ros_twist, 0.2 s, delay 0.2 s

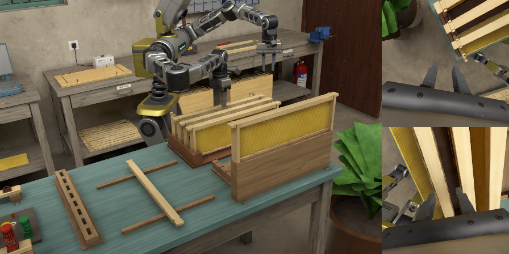R 337 -180 196, 1 0 -100, 70 -72 0, 44. L 525 25 302, 0 0 -100, -100 -9 0, 30. Base. Camera 682 -1690 801, -28 86 -42, 96 28 -6

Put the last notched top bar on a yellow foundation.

right_twist: {linear: {x: -0.035, y: -0.224, z: 0.031}, angular: {x: 0.00, y: 0.03, z: -0.61}}
right_gripper: {position: 0.044}
left_twist: {linear: {x: 0.000, y: 0.000, z: 0.000}, angular: {x: 0.00, y: 0.00, z: 0.00}}
left_gripper: {position: 0.030}
cmd_vel: {linear: {x: 0.000, y: 0.000}, angular: {z: 0.00}}
